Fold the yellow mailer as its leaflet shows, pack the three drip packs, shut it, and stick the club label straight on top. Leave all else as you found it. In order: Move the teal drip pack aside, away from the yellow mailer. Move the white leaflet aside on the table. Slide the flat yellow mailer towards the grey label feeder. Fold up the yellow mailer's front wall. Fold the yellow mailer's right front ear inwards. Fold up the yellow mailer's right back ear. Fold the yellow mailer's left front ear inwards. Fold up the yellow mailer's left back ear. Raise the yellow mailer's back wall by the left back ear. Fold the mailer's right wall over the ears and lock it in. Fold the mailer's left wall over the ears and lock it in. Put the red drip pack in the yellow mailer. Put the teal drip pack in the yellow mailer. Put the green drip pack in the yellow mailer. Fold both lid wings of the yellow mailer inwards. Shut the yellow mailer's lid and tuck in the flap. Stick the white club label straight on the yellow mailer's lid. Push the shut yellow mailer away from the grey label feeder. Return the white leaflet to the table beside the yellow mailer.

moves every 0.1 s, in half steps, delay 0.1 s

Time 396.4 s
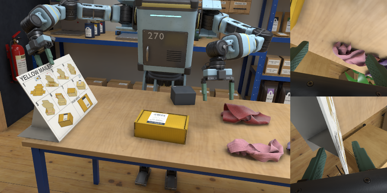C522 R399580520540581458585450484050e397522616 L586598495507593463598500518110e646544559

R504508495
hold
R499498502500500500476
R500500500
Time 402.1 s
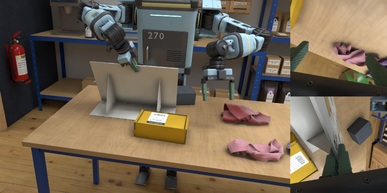C522 R498582534542581541514450585003e433520575 L586598494507593463598500519110e646544559

hold
hold
hold
R501500498
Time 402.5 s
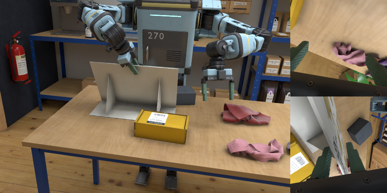C522 R498582535542581541514450585030e433520575 L586598494507593463598500518110e646544559

hold
hold
hold
R487476489500500500515
R474450478500500500520
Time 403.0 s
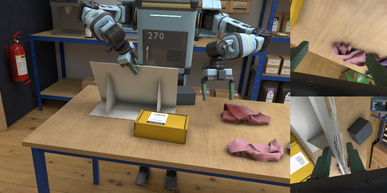C522 R497581534542581541514450585035e433519575 L586598494507593463598500518110e646544559

R465430468
R458422463500500500540e511468498
R438424467500500500540e506468502
R419436477500500500540e493476508
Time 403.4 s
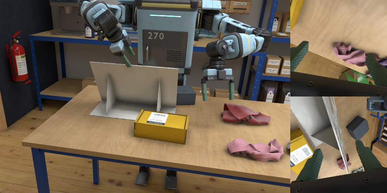C522 R487565526542581541515450585078e435513575 L586599494507593463598500518110e646544559

R415458494498500499532e475488516
R423482508e469494521
R454492509
R486498503
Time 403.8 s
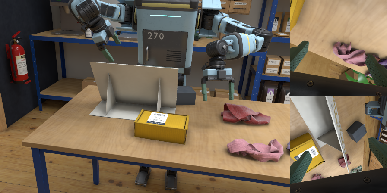C522 R471559526542581540515451586110e429511579 L586598494507593463598500519110e646543559

hold
hold
hold
hold
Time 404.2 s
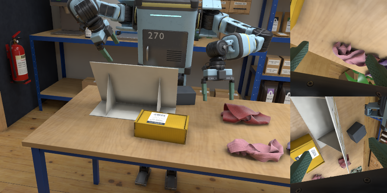C522 R472559526542581540515450586110e430511579 L586598494507593463598500518110e646544559

hold
hold
hold
hold
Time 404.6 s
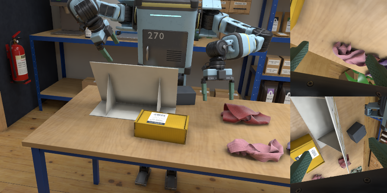C522 R472559526542582540515450586110e430511579 L586598494507593463598500518110e646544559

hold
hold
hold
hold
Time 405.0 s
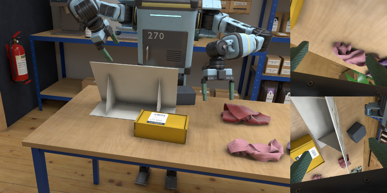C522 R472559526542582540515450586110e430511579 L586598494507593463598500519110e646544559

done
